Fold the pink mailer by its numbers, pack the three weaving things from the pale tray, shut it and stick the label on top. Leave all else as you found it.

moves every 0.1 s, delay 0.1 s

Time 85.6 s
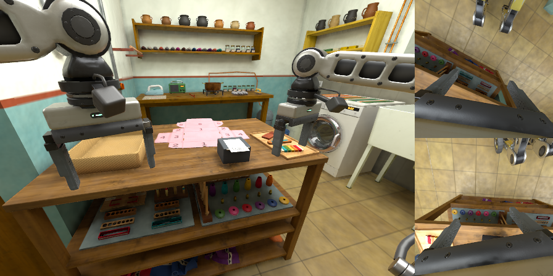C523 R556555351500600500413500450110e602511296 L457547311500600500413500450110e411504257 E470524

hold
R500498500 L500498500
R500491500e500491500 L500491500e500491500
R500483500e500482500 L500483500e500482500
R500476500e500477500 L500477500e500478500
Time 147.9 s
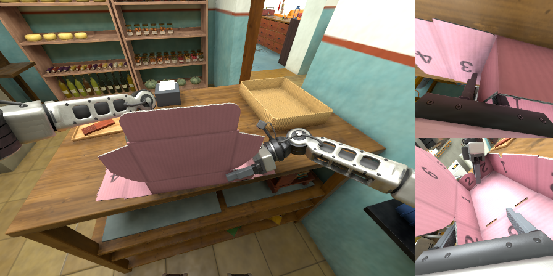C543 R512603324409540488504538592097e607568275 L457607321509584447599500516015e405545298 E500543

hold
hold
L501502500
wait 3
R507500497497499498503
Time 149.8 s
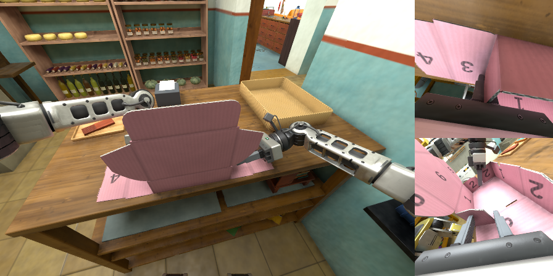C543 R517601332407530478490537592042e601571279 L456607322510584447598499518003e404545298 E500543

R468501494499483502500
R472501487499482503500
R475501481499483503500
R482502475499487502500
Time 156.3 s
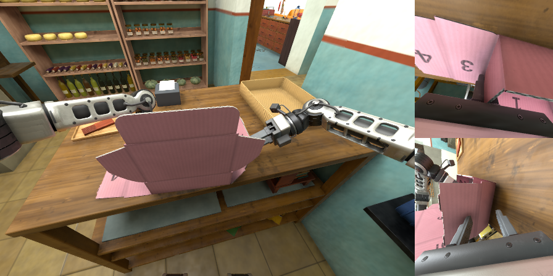C543 R526593336414548485539582541053e607556282 L456607321508584446599500515003e405545298 E500543

R466498490499500502500
R473500492498499489500
R482501494497499475500e487470523
R486503495493500466500e477460531
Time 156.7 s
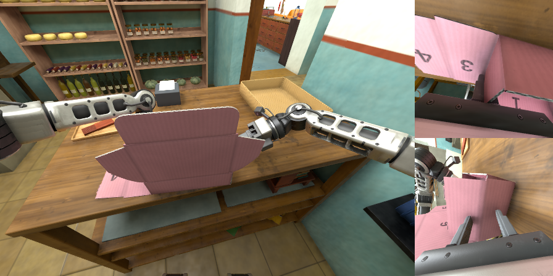C543 R513592333413546485537584540053e604556285 L456607321509584446599499515003e405545298 E500543

R490505496488502462500e465459535
R493507497484505461500e454464535 L503503500500499500500
R496508497482507461500e446469532
R498511496481508461500e439480527
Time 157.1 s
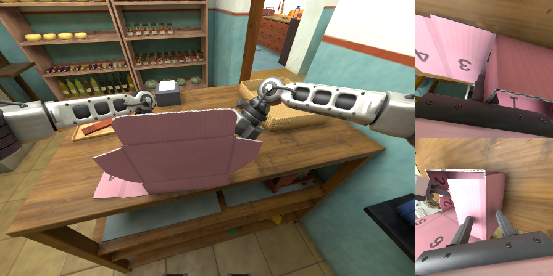C543 R508594331450582474578556527053e591540299 L456607321508584446599500515004e405546298 E500543

R499514494482507461500e433490522
R499525491483500465500
R501535488485493470500
R500502502500500500500 L500501502
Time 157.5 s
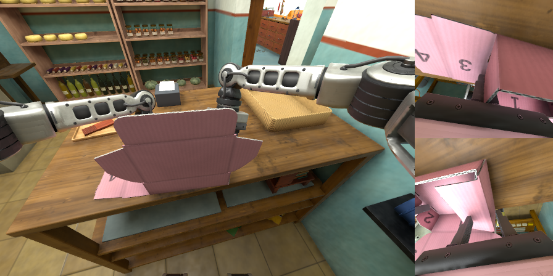C543 R508593330487589456597520511052e565533308 L456607322509584446599500516003e405546299 E500543

hold
hold
hold
hold
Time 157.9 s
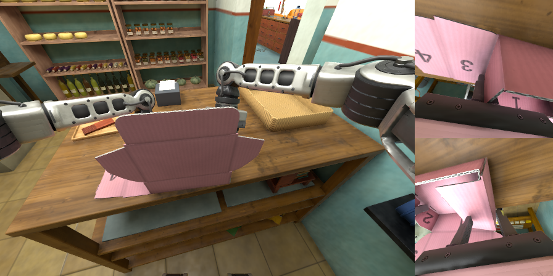C543 R508592330489588454598518511052e566532307 L456607322509584446599500516003e405545298 E500543

hold
R501500499501501504500
R501499499503501509500 L501502500
R501499499503501510500 L501504500
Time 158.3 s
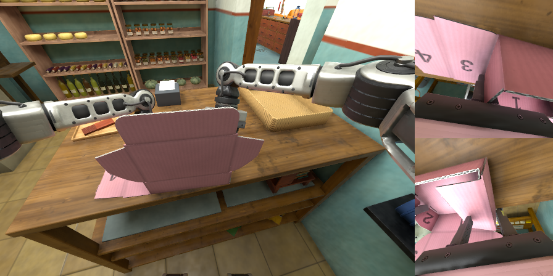C543 R508592330488588454597519511053e568533307 L456607322509584446599500516003e405545298 E500543

R501498499503500510500 L500506499
R501498499503500511500 L500508498
R501498499503501510500 L500510498
L500511498
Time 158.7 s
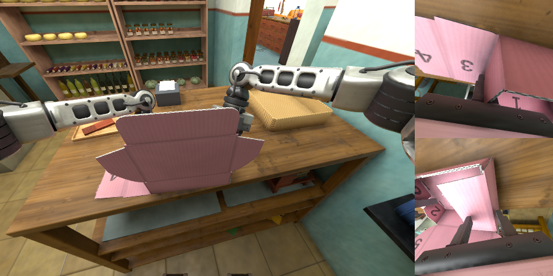C543 R508592329475588459594532512053e577534305 L456607322509584446599500515003e405546298 E500543

R500500500500500502500
R499501501
hold
hold
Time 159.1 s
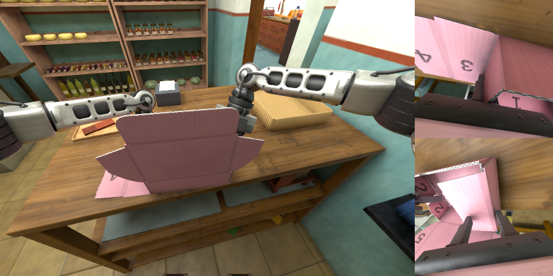C543 R508591329468586460591539512053e580535304 L456607322509584446599500516003e405546298 E500543

hold
R501502500498501494500 L500508499
R501504500496502487495 L500505500
R501507499494502485500 L500504500
R502509498493501485492
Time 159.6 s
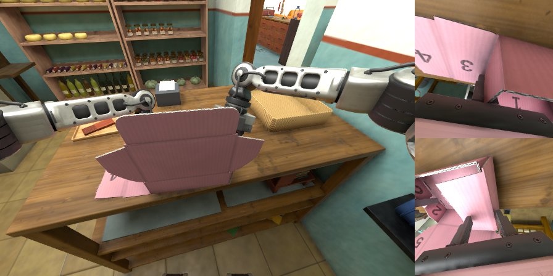C543 R508592329475587458595531509051e576534305 L456607322509584446599500516003e405546298 E500543

R503510496493500486500
R503510495494498487494
R504510495494496488500 L500504500499499500500
R504511495494495490492
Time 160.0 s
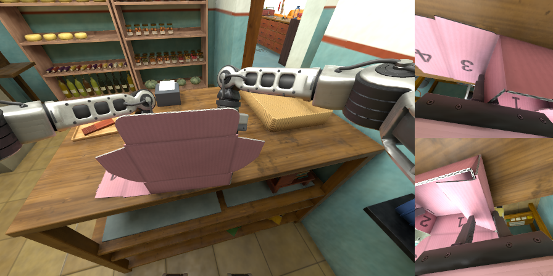C543 R509594328493587450599512507039e566533308 L456607322508584446599500515003e405546298 E500543

R505510495496495492500
R504511495499495493500
R504514497501496493500
R503518498501495493500
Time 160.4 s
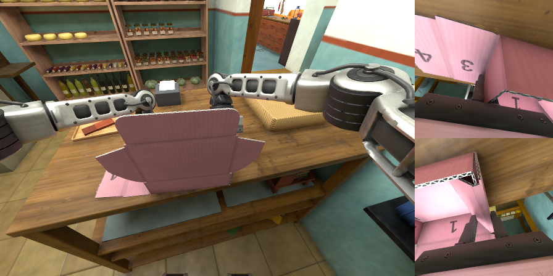C543 R511597326507584446599500513031e559535309 L456607322508584446599500515003e405546298 E500543

R503521500500495492500
R503520500500495492500
R501513500
R500507499500498499468
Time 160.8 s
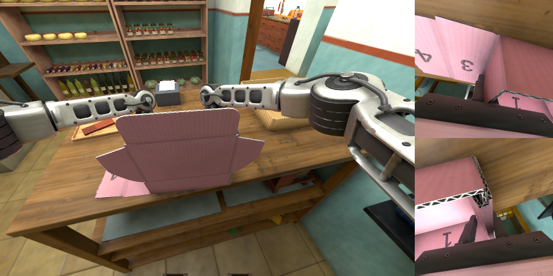C543 R512604326520583448597489520032e552538309 L456607322508584446599500515003e405546298 E500543

R499505499500499500500
R498505499
hold
hold
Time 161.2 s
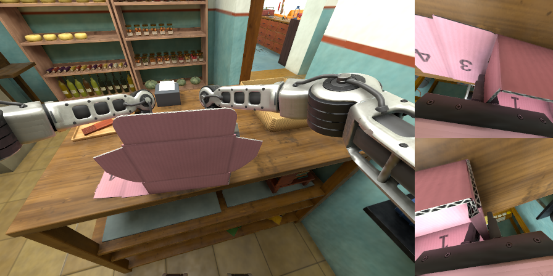C543 R513604327520583448597489519016e552538309 L455607322508584446599500515003e405546298 E500543

R500506498500499501500
R502505498500500503500
R505505498499501503500
R508505499499502503500
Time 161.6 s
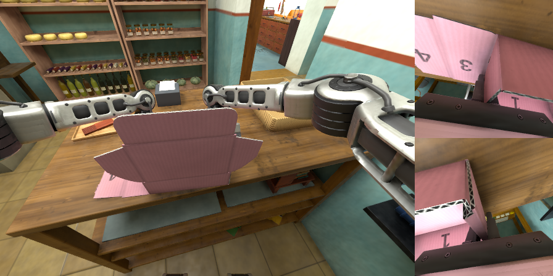C543 R513604327514584447598494517012e556538309 L455607322508584446599500515003e405546298 E500543

R510505499499502503500 L501504500
R510505500499502503500
L498504500
L496504500
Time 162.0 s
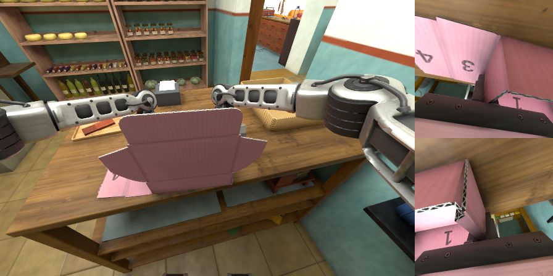C543 R514604327507584446599501513009e561539308 L457607322508584446599500514003e406546299 E500543

hold
hold
hold
R503508500500500500506
R502512500500499499500
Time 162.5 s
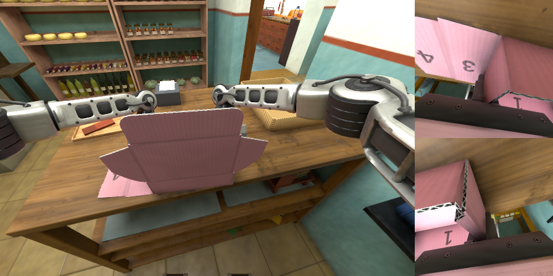C543 R515605327507584446599500513009e561539308 L457607322508584446599500514003e406546299 E500543

R501516500
R501518500500499499506
R502519499499499498500
R502519498
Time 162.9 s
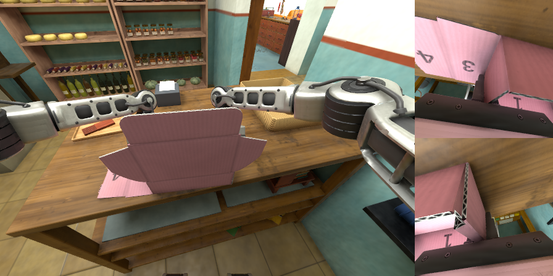C543 R514607328508585448599499514010e560539309 L456607322508584446599500515003e406546299 E500543

R502519497
R503517497496499498510
R503516496495498497500
R503515496494498495500
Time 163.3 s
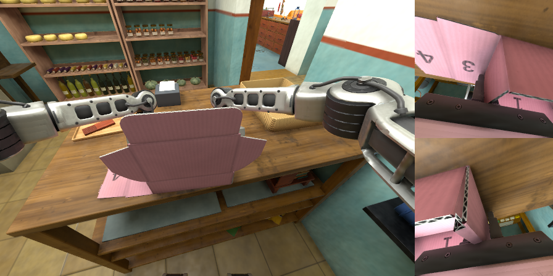C543 R514608328508587451599499514020e560539309 L456607322508584446599500515003e406546299 E500543

R503515496494497495500
R502513495
R500507494493500500500
R498501494492502503497
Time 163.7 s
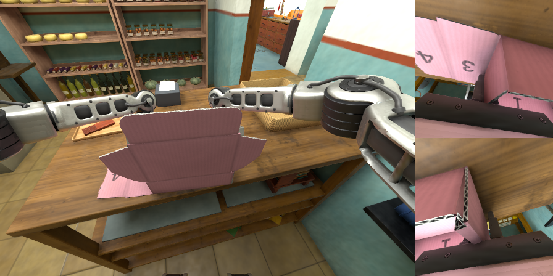C543 R515608328511587452599496516020e559539309 L456607322508584447599500515003e406546299 E500543

R498501494
R500502496495500500497
L498503500
R501504498497500500497
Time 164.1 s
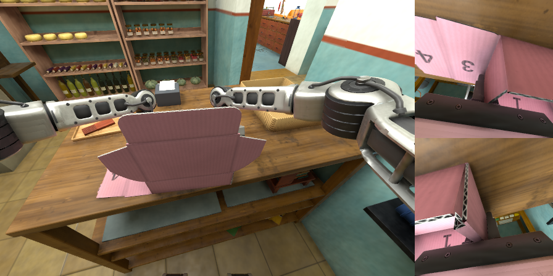C543 R514606327508585448599499514014e560539308 L456607322508584447599500515003e405546298 E500543

hold
R501504498498500500497
hold
hold
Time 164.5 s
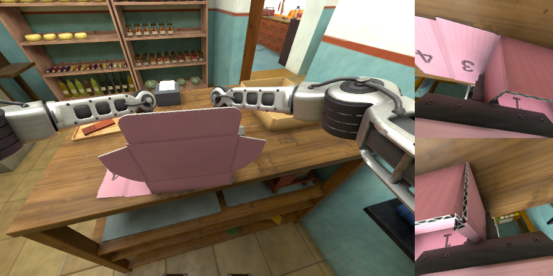C543 R514606327508585447599500514009e560540308 L456607322508584447599500515003e406546298 E500543

hold
R501504498498500499495 L498504500499498500531
R501504498498500499495
R501504498498500499495
hold
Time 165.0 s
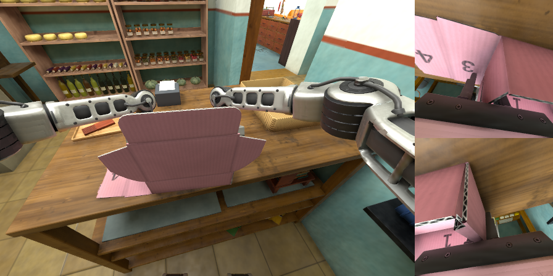C543 R514606327508585447599499514009e560540308 L456607322508584447599500516034e405546298 E500543

R501504498498500500500 L499490500
L499468500
L497453500
L493452500501500499500
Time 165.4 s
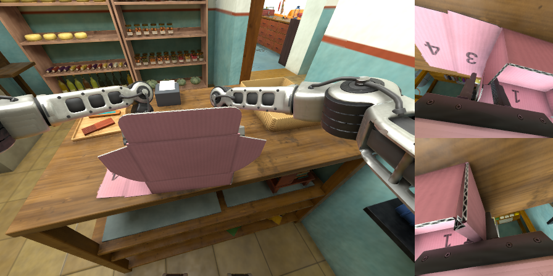C543 R514606327508585447599499514009e560540308 L456598322509584447599500516034e404543298 E500543

L479464500509501497500
L459480499521501494500
L444493499528500491500
L438497499531500490500
